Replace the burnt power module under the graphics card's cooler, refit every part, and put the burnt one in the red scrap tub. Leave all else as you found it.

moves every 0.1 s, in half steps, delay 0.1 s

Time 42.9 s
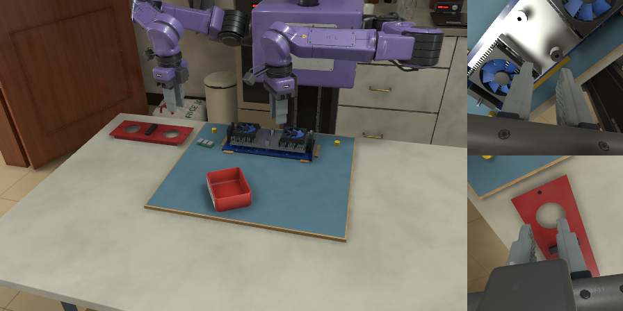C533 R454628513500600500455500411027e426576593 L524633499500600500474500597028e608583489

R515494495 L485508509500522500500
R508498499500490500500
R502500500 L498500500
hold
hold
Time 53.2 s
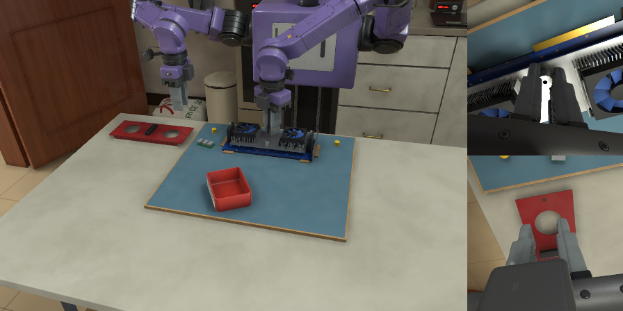C533 R457626512500600500470500405027e426575590 L521643500500600500574500433014e595549508

L500500500500336500500e457458568
L500500500500338500500
L500500500500338500500
L500500500500338500500e459474566
L500500500500338500500e465482555
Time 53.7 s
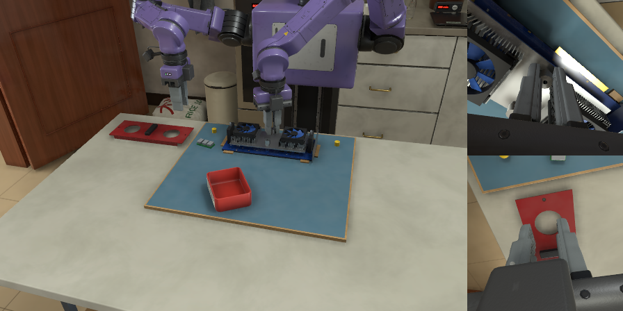C533 R457627512500600500470500405027e426575590 L521643500500600500595500532014e587541521

L500500500500346500500
L500500500500384500500
hold
hold
hold
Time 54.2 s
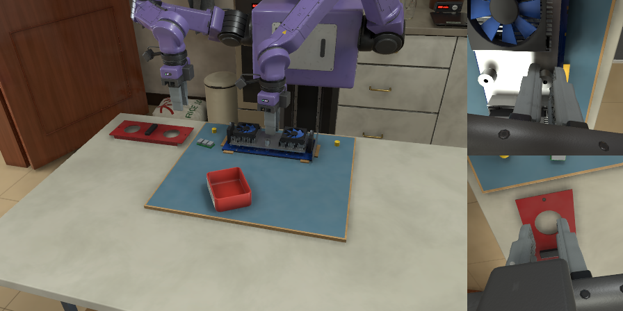C533 R457627512500600500470500405027e426575590 L521643500500600500543500590014e581538530

hold
hold
L500500500500500500510
L500500500500500500507
hold
hold
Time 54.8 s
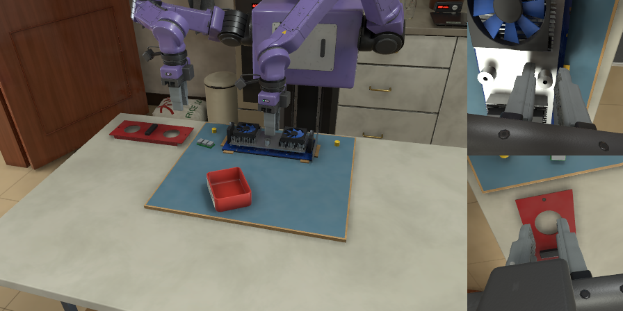C533 R457627512500600500470500405027e426575590 L521643500500600500541500591023e581538531

L500500500500508500500
L500500500500548500500e516506475
L500500500500594500500
L500500500500634500500
L502498498500654500500e546524427
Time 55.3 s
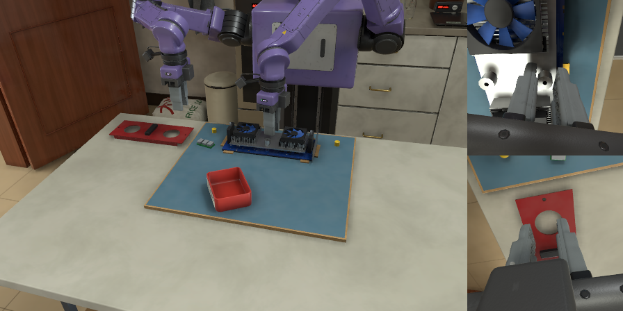C533 R456627512500600500470500405027e426575590 L521643500500600500556500583021e582538528

L502498500500662500500
L500498500498664500500e547536423
L500500500498666500500
L500500500500666500500
L500500498500666500500e540554430
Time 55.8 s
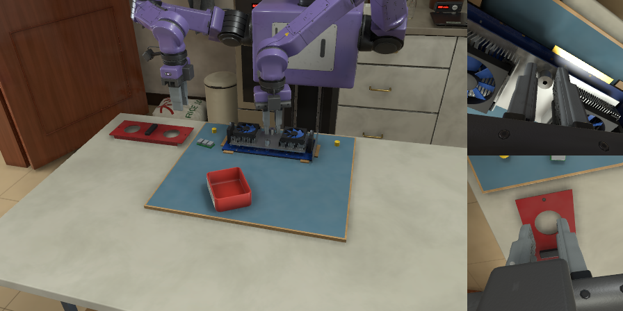C533 R457626512500600500470500405027e426575590 L521643500500600500600500495021e591544515

L500500498500664500500
L500500498500664500500e538564437
L502500500500664500500
L502500500500666500500e529566448
L500500500500666500500
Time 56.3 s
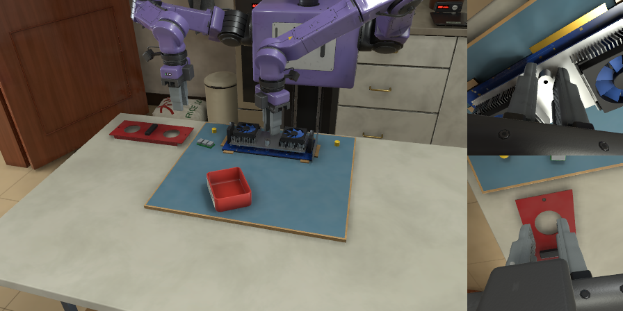C533 R457627512500600500470500405027e426575590 L521643500500600500543500410021e598554503

L500500500500666500500e523570455
L500500498500666500500
L500500500500664500500e518570464
L502500498500664500500
L500500500500664500500e514568473
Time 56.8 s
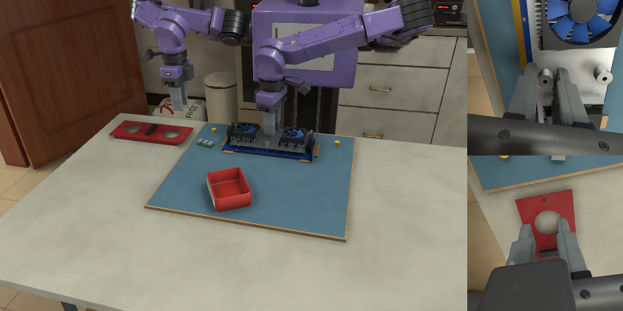C533 R457626512500600500470500405027e426575590 L521643500500600500441500420021e602567495

L500500500500666500500
L500500500500666502500e510572478
L500500500500658502500
L502500500500618502500
L500502500498572500479
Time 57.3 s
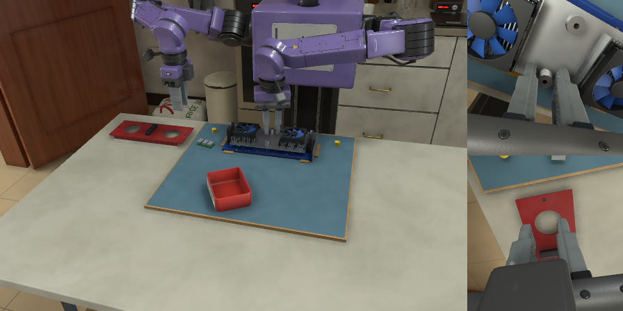C533 R457626512500600500470500405027e426575590 L521643500500600500401500513021e604579490

hold
L500500500
L500500500500502500500
L500500500500492500500
L500500500500450500500e498488502
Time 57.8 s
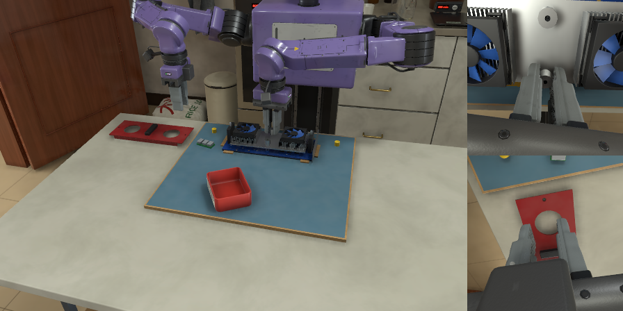C533 R457626512500600500470500405027e426575590 L521643500500600500410500543014e604582489

L500500500500402500500
L500500500500360500500e494448513
L500500500500340500500
L500500500500332500500e492434522
L500500500500330500500
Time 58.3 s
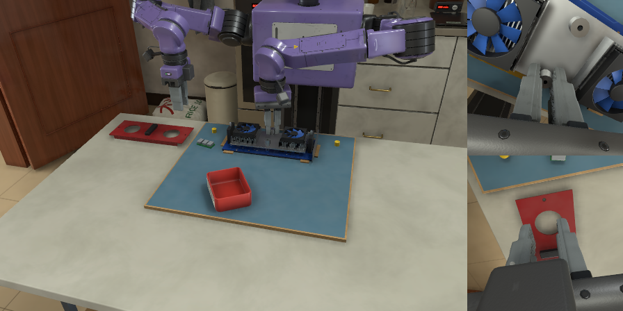C533 R457626512500600500470500405027e426575590 L521643500500600500401500487014e604576491

L500500500500330500500e487434529
L500500500500330500500
L500500500500330500500e480432538
L500500500500328500500
L500500500500328500500e476434547
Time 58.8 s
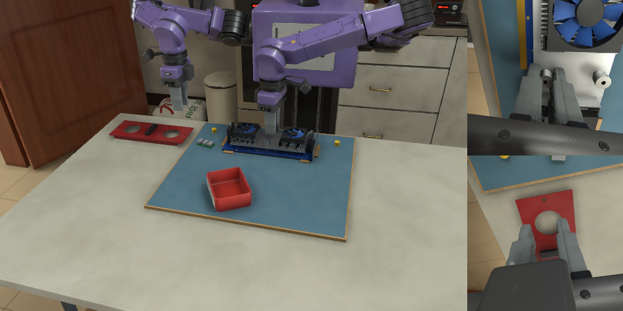C533 R457627512500600500470500405027e426575590 L521643500500600500467500406014e601563496

L500500500500328500500
L500500500500328500500e469438554
L500500500500330500500
L500500500500330500500e462442563
L500500500500330500500
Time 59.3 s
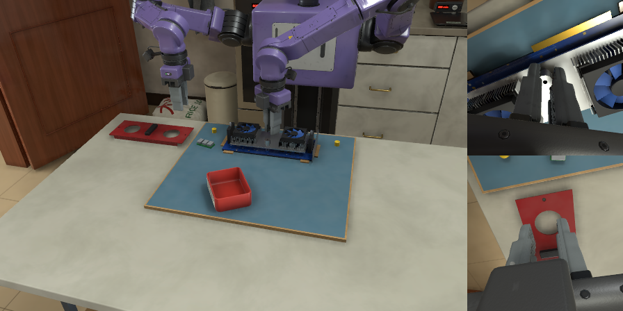C533 R457626512500600500470500405027e426575590 L521643500500600500570500429014e596551506

L500500500500328500500e458452570
L500500500500328500500
L500500500500328500500
L500500500500330498500e451468578
L500500500500330498500
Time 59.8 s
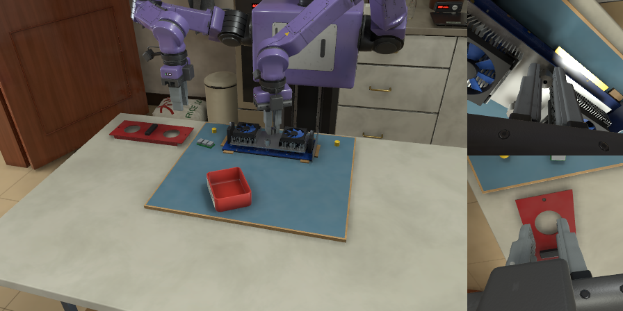C533 R457627512500600500470500405027e426575590 L521643500500600500595500531014e588541519

L500500500500338498500
L500500500500378500500
hold
L500500500498468500500
hold
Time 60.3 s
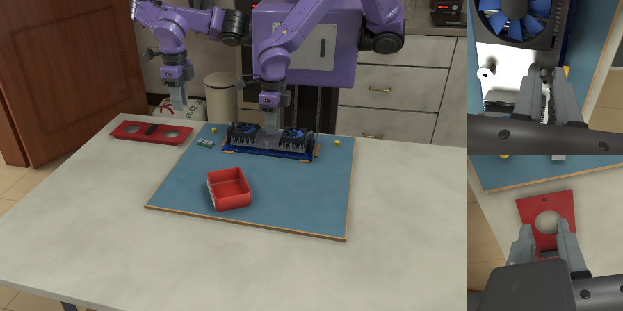C533 R457627512500600500470500405027e426575590 L521643500500600500532500595014e580537532

hold
hold
L500500500500500498510
L500500500500500498507
hold
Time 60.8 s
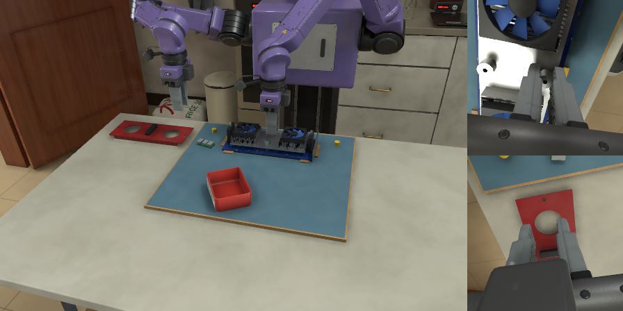C533 R457627512500600500470500405027e426575590 L521643500500600500527500596019e580537533

hold
L500500500500508500500e506502491
L500500500500548500500e519504472
L500500500500594500500
L500500500500634500500
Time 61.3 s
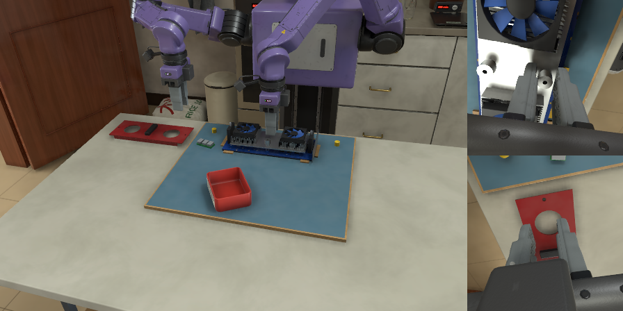C533 R457627512500600500470500405027e426575590 L521643500500600500531500595021e580538532

L500500500500652500500e546520429
L500500500500660500500
L500500500500662502500
L502500498500664500500e546538425
L502500498500664500500
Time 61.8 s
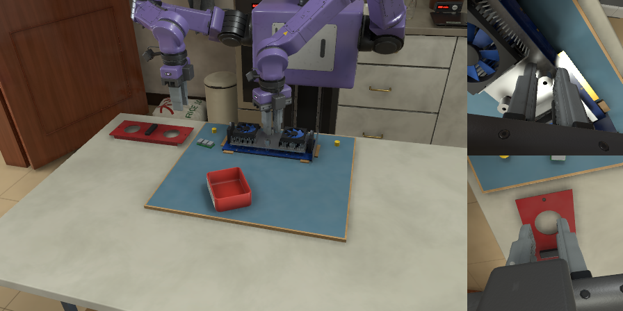C533 R457627512500600500470500405027e426575590 L521643500500600500595500532021e588541519

L500500498500662500500e542550428
L500500498500662500500
L500500500500662500500e538558437
L500500500500662500500
L500500500500664500500e531564446
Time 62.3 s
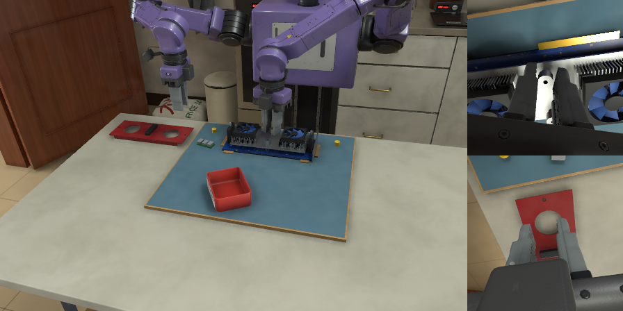C533 R457627512500600500470500405027e426575590 L521643500500600500574500433021e595550506

L500500500500664500500
L500500498500664500500e526568453
L500500498500662500500
L500500500500662500500e519572460
L502500500500662500500
